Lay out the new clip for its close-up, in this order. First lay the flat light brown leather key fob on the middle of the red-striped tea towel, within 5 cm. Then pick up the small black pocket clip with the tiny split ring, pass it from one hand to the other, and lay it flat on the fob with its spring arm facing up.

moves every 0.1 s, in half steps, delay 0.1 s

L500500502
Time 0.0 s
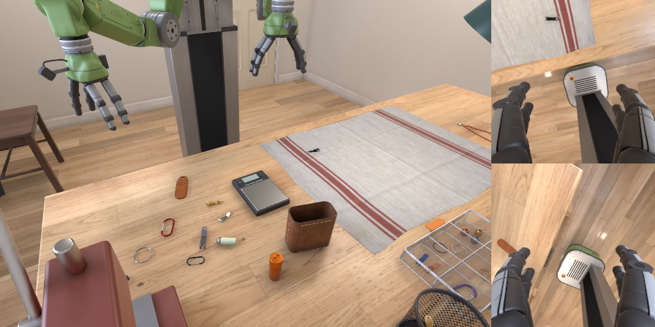C536 R406577404501600497418502557126t518426647i518574647m482574647r482426647e432541473 L520564455499600498402498478126t518574647i518426647m482426647r482574647e518531528

hold
R500498502
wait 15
R500500500 L498500498t500499500i500501500m500501500r500499500
R501502492496500501500t500506500i500494500m500494500r500506500 L490504487496500501500t500494500i500506500m500506500r500494500
R502504484492502503500t500512500i500489500m500489500r500511500e500506498 L478508471492502501500t500488500i500512500m500512500r500488500e504518485
R502506469486504504500t500511500i500489500m500489500r500511500e500500502 L461516449486502502500t500489500i500512500m500512500r500489500e504528473
R502506457482506504500t500509499i500490499m500490499r500510499 L446524433482504502500t500491500i500511500m500511500r500489500
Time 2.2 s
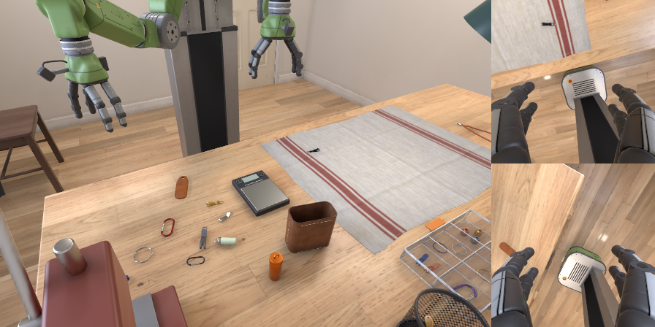C536 R406577402499600494419503558114t518435647i518565647m482565647r482435647e432542473 L517566451498600494402497479113t518565647i518435647m482435647r482565647e519533526

R503508451482506504500t500506500i500489500m500489500r500511500e499510496 L439530423482504502500t500494500i500511500m500511500r500489500e500538454
R505508449482506502500t500505500i500489500m500489500r500511500 L434530418482504502500t500495500i500511500m500511500r500489500
R505510449484506502500t500505500i500488500m500488500r500512500 L434532418484504502500t500495500i500511500m500511500r500489500
R503510449486506502500t500507500i500489498m500489498r500511498 L434532418484504502500t500493500i500511497m500511497r500489497
R503510449486506502500t500508500i500489493m500489493r500511493 L436532418486504502500t500492500i500511492m500511492r500489493
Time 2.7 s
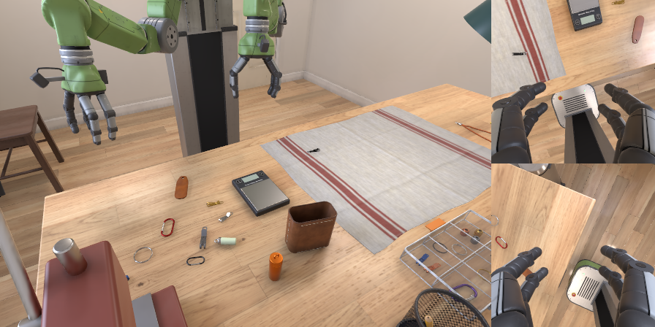C536 R407580388495598479422509562087t518446647i518548647m482548647r482452647e431544471 L501574430497598481402493483086t518554647i518452647m482452647r482548647e518542513

R503510449488506500500t500508500i500488487m500488487r500512487 L436534418488504500500t500491500i500509492m500509492r500491492
R503508451488506500500t500509497i500488486m500488486r500512486 L437534420490504499500t500491496i500505493m500505493r500495493
R501508449490506499500t500509494i500489491m500489491r500511491 L437536420490504499500t500491493i500502496m500502496r500497495
R501510451490506499500t500509490i500490496m500490496r500510496 L437536422490504499500t500492490
R503510451490506499500t500511487i500491499m500491499r500509499 L437538422490504499500t500493499i500508497m500508497r500492497
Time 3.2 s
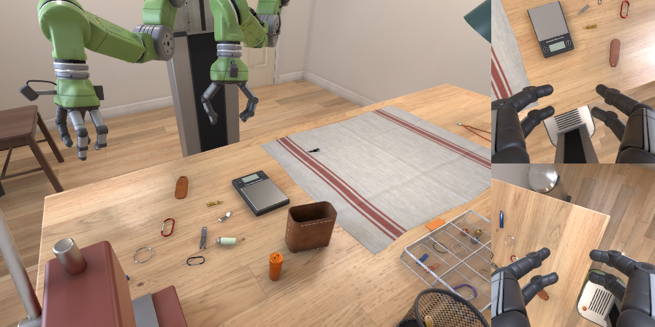C536 R407583373494595471425515565053t518460642i518529631m482529631r482471631e429548464 L484583408497596473401493487059t518539642i518464637m482464637r482536637e511546496

R503512451492506499500t500511490i500494499m500494499r500506499 L439540422492504497500t500501501i500500499m500500499r500500499
R503510451492504499500t500508495i500495500m500495500r500505500 L439542423494504497500t500500497r500502500
R504512453492504499500t500506498i500495500m500495500r500505500 L442542427494502497500t500500496
R504512457494504499500t500507499 L446540431494502497500t500499496
R503508463494504499500 L454536442495502495500
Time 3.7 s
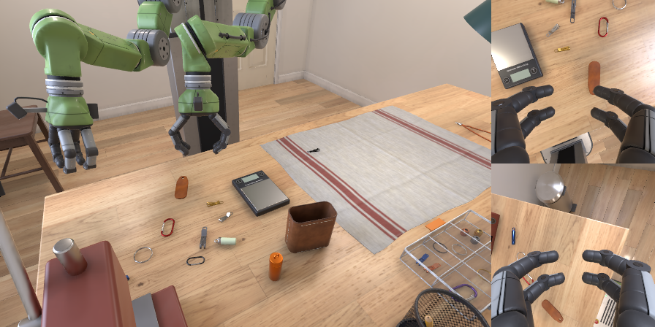C536 R408587360493593465429520567029t518474631i518520631m482520631r482480631e428549455 L467595387500595468401496490056t518536637i518464635m482464635r482536636e501543478

R504508469494504499500t500505500 L461532453495502495500
R503506477t500504500 L471526464495502497500
R502504484498502500500t500499500i500498499m500498499r500502499 L478520473
R501500490498502500500t500502499i500494498m500494498r500506498 L487512482498502498500
R501502494t500502500i500501500m500501500r500499500 L492508489
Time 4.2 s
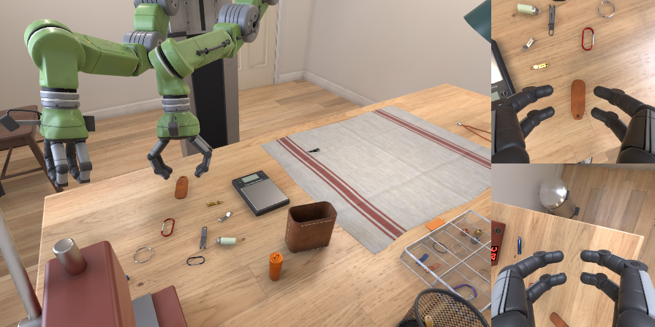C536 R408589352493592462431522569021t518480630i518517630m482517630r482483630e427549450 L458602375503594467400499491056t518536636i518464635m482464635r482536636e492535466

R502500498498500498500i500502501m500502501r500498501
hold
hold
hold
hold
R501496504
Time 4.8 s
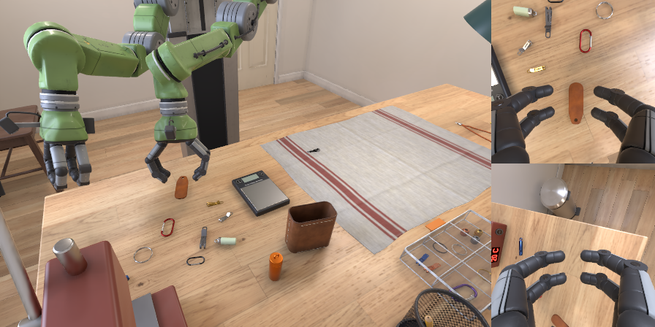C536 R408589351493592462431523569020t518482630i518518631m482518631r482482631e427549449 L458603374503594466400500492056t518536636i518464635m482464635r482536636e491534464

L503498504
R501496504
hold
L500496502
hold
L498502502t500495495i500505495m500505495r500495495
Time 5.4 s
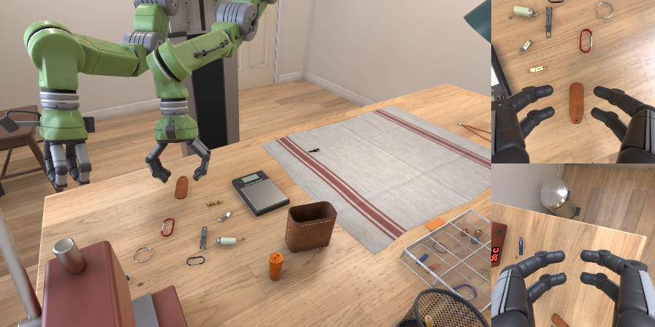C536 R408589352493592462431523569020t518482630i518518631m482518631r482482631e427549450 L458603374503594466400500492056t518536636i518464635m482464635r482536636e491534464

L497512505
L493522507500498500500t500496496i500505496m500505496r500495496
L493530507i500503499m500503499r500497499
L493530507498498500500
L497526506t500498500
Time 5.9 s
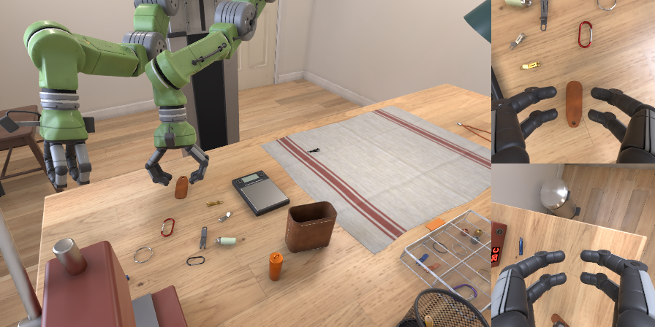C536 R408589352493592462431523569020t518482630i518518631m482518631r482482631e427549450 L456608375503594466400500490044t518531631i518470631m482470631r482530631e490534463

L499520504t500501501i500503499m500503499r500497499
L500514502t500497500i500507498m500507498r500493498
L501512504t500499500i500499500m500499500r500501500
L500508502
Li500496501
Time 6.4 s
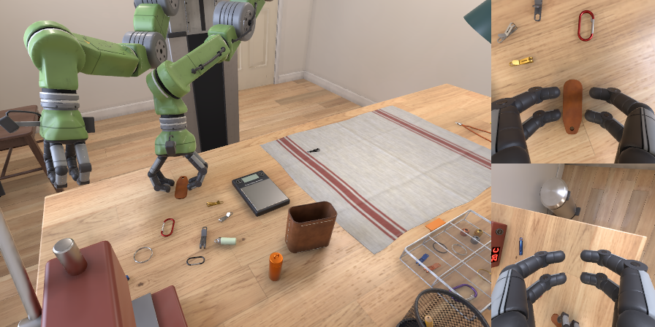C536 R408589352493592462431523569020t518482630i518518631m482518631r482482631e427549450 L456613375503594466400500490038t518529631i518475630m482475629r482525629e489534463

R500498502 Lm500496502r500504502
Lm500496502r500504502
Lr500505502
Lm500495503r500505503
Lt500493500i500505500m500504502r500496502
L503502506t500487499i500511500m500510501r500490501
Lt500488500i500512500m500511501r500489501
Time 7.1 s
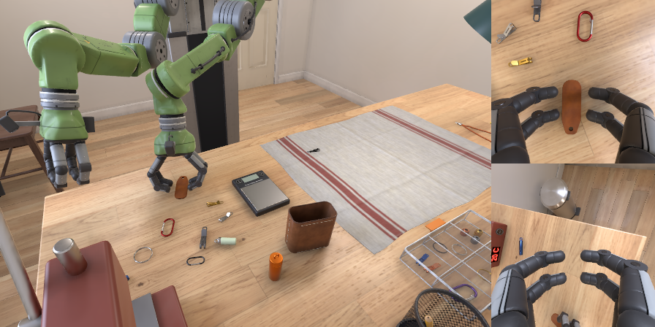C536 R408589352493592462431523569020t518482630i518518631m482518631r482482631e427549450 L455613375503594466400500490040t518528631i518472630m482473630r482527630e489533462

Lt500501499i500502499m500501499r500499499
Lt500502499i500503498m500503498r500497498
Li500501498
Lt500498499i500503499m500504499r500496499
hold
hold
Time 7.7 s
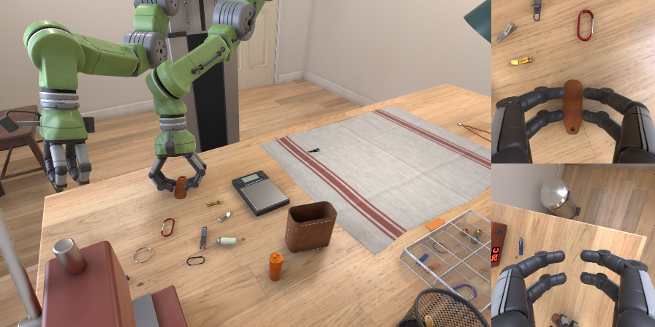C536 R408589352493592462431523569020t518482630i518518631m482518631r482482631e427549450 L456613375503594466400500490022t518520630i518482629m482480629r482520629e489533463

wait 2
L503494504
L503484504
L504470501t500499500m500504499r500496499
L508458503500498500500i500502499m500505498r500495498
L523450509500494500500t500498499m500506498r500494498
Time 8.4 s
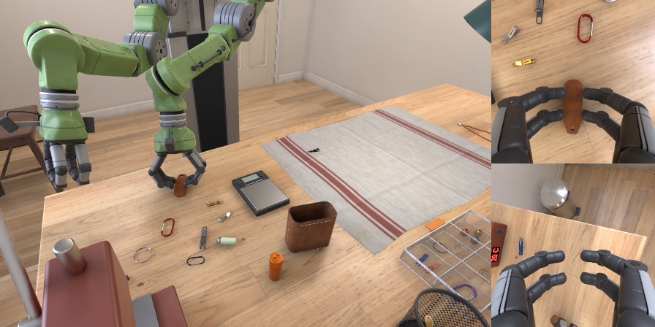C536 R408589352493592462431523569020t518482630i518518631m482518631r482482631e427549450 L456610375503594466400500490019t518519629i518483629m482480630r482520630e490534464

R505498503 L540448513500492500500t500498499i500503499m500507497r500493497
R519496506500502498500 L565456519502490500500
R540494511501504496500 L586466523502490500500
R569494517503506492500 L601476527502488500500
R594494522505508489500 L609484530502488500500
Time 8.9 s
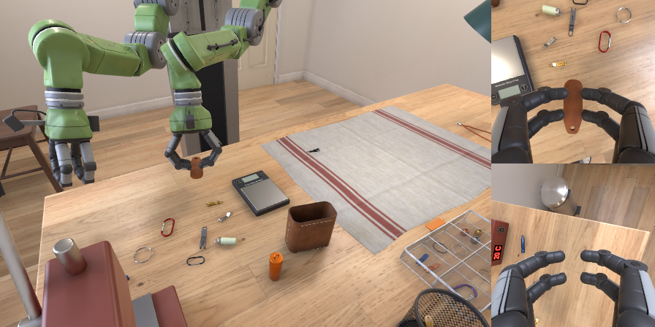C536 R412588352494592462432524570020t518482630i518518631m482518631r482482631e428549450 L469599379505594466401499483014t518517628i518486628m482480630r482520630e497539471

R608494524504510487500 L613490531502488498500
R612494523504510485500 L613494531502488498500
R608494526504510483500 L611496529500488498500
R608494526502510484500 L611498529500488498500
R609494530502510486500 L611500531502490500500
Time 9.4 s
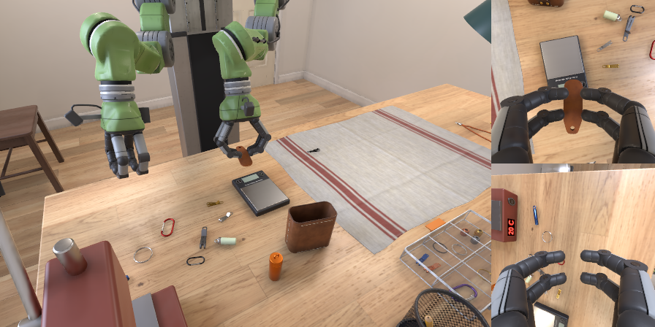C536 R440587358502594466442529576020t518482630i518518631m482518631r482482631e433550454 L498596386509594468404500473014t518516628i518486627m482480630r482520630e510546481

R609496532504510485500 L611502531502490500500
R610498536504510483500 L611504531500488498500
R608500538504510483500 L611502529500488498500
R604500540506510485500 L611502529500490498500
R605500542506510485500 L609504530500490498500
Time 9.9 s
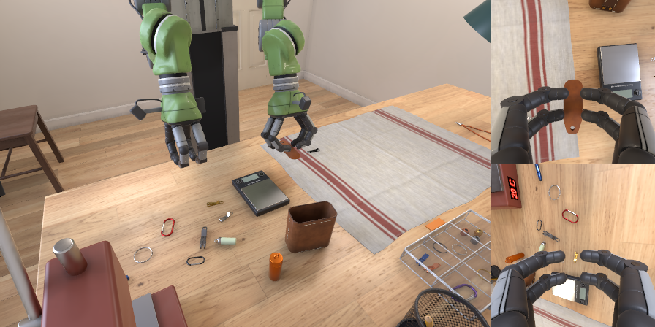C536 R469587366511594468454534582020t518482630i518518631m482518631r482482631e437551456 L528596394512594469407500464014t518516628i518486627m482480630r482520630e519549490

R603502545506510485500 L609506530500488498500
R601504547506510485500 L609506532502488500500
R601506549508510485500 L609506530500490500500
R600508551508510487500 L609506530500490498500
R596508552506510487500 L607508530500488498500
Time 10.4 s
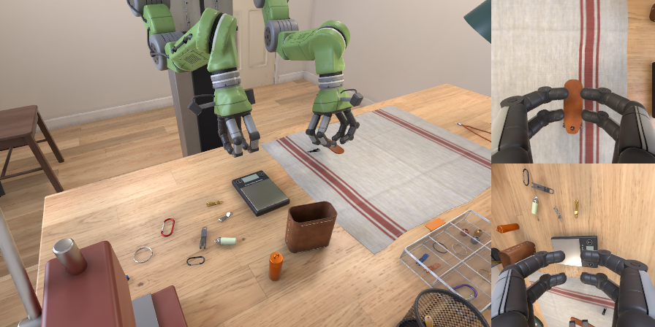C536 R497588378519594472467534588020t518482630i518518631m482518631r482482631e442552456 L557598401514594470411499455014t518516628i518486627m482480630r482520630e526549493

R588508551506508487500 L605510528500488498500
R577508544506508487500 L596512525500490498500
R563508536505506489500 L586512525500490498500
R548508528503504492500 L575512520500490498500
R537506521501502492500 L565516519500492498500
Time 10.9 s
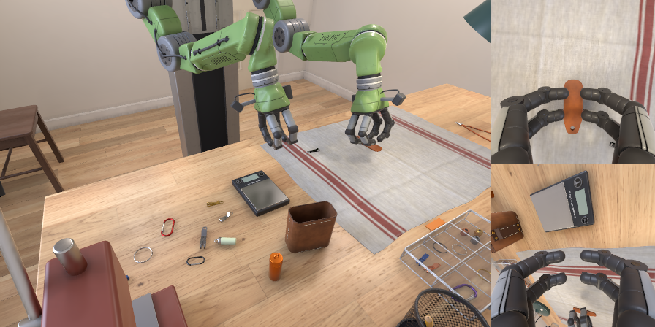C536 R519591390526593475477531592020t518482630i518518631m482518631r482482631e448552456 L584601408518594472415500447014t518516628i518486627m482480630r482520630e534549492

R524504515501502494500 L554518515500492498500
R514502510 L544520514500492498500
R505500505 L530524510500494498500
L519526506498496498500
L509524505
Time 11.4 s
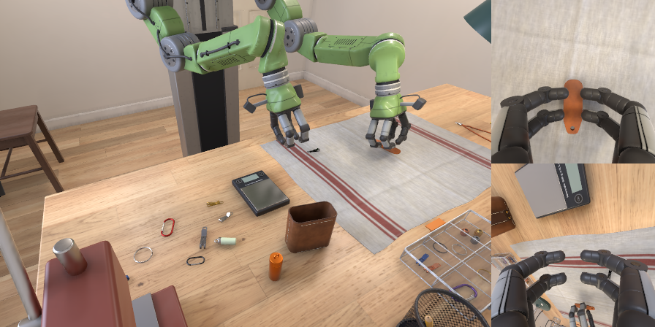C536 R526592393529592475480531593020t518482630i518518631m482518631r482482631e449553457 L598607411520594473419500441014t518516628i518486627m482480630r482520630e539549490

L502518502500498500500
L498512500
L498508500
hold
hold
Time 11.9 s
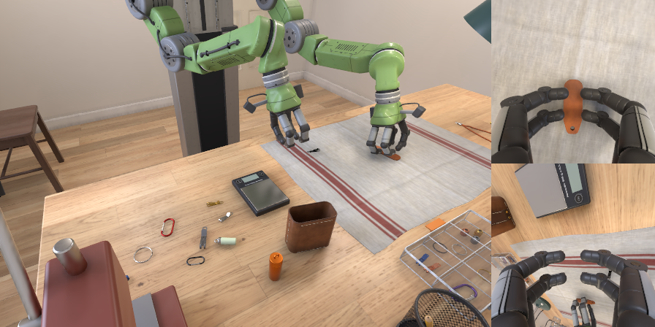C536 R526592393529592475480531593020t518482630i518518631m482518631r482482631e449553457 L599612412520594473420500440014t518516628i518486627m482480630r482520630e540549490

hold
hold
hold
R498500500 L496498501
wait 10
Rt500495500i500505500m500505500r500495500 Lt500501500i500499500m500506497r500494497
Rt500493500i500507500m500507500r500493500 Lt500504501i500495501m500501499r500499499
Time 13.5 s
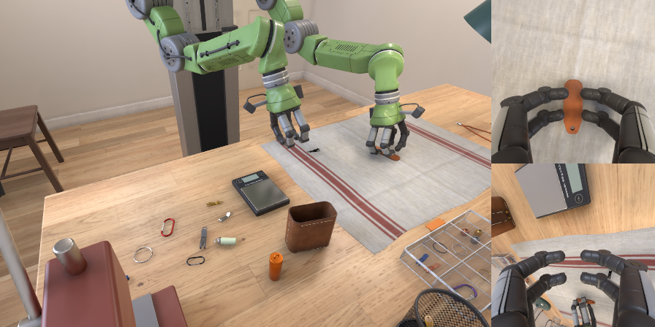C536 R526592393529592475480531593020t518482630i518518631m482518631r482482631e449553457 L599612412520594473420500440014t518516628i518486627m482480630r482520630e540549490

Lt500508502i500489502m500495500r500504500
Lt500509502i500488503m500493501r500507501
hold
hold
hold
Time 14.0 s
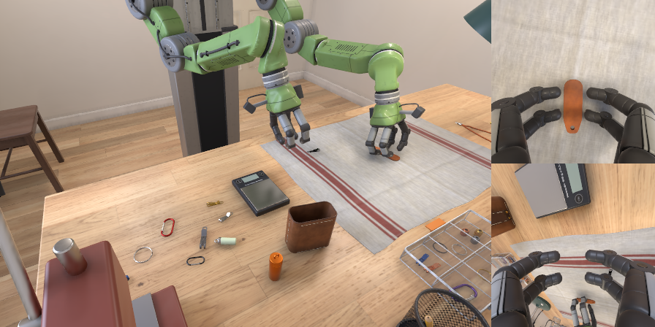C536 R526592393529592475480532593033t518475630i518525631m482525631r482475631e449553457 L599612412520594473420500440035t518526630i518475630m482475630r482525630e540549490

hold
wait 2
R501498506 L498496500
R510498515502500502500 L498488500
R522500529507500505500 L498480502498496500500
R536502546512500511500 L499470504498492500500
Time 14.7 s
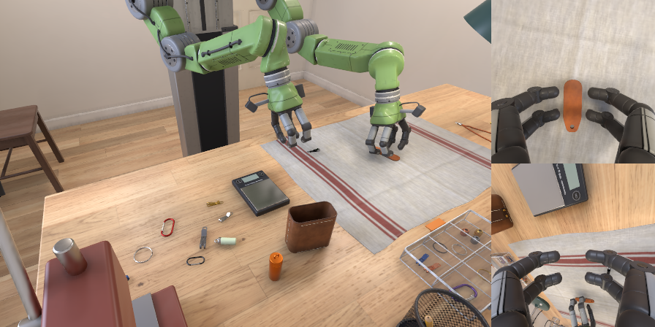C536 R527592395529593476479530593034t518475630i518525631m482525631r482475631e450553457 L599611412521594473420500440037t518527630i518473631m482473631r482527631e540549490

R546510558515502520500 L499462504497484505500
R555520563520502528500 L499454506493472507500
R555530561520500532500 L500456512491460511500
R545534550518500532500 L498454516488448514500
R529536536516500528500 L499458520486438516500
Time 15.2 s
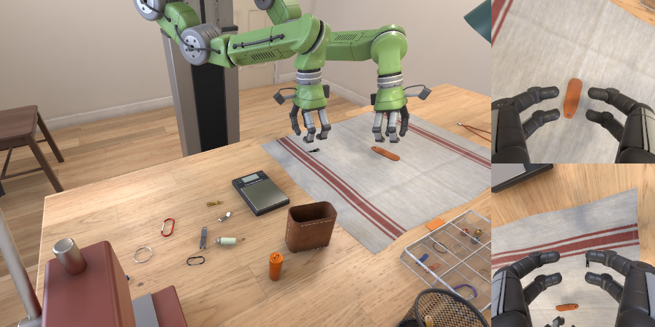C536 R540598410507599491476510596034t518475630i518525631m482525631r482475631e466546453 L599600413521594472438491422038t518527630i518473631m482473631r482527631e539548492

R515534520511500519500 L497466525484432518500
R503530510506500511500 L497470525482430519500
R499522504 L497478525482430519500
R498512502502500500500 L497484525482432517500
R498504500 L497488523482434517500
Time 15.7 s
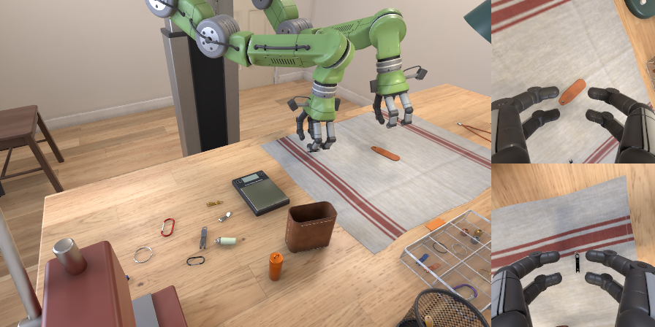C536 R543606414493600498475500597034t518475630i518525631m482525631r482475631e477540450 L599593419523593472491473404038t518527630i518473631m482473631r482527631e537549496

L499492520482438517500
L498496518486448514500
L498498514487458512500
L497498510491468509500
L497498508493476505500
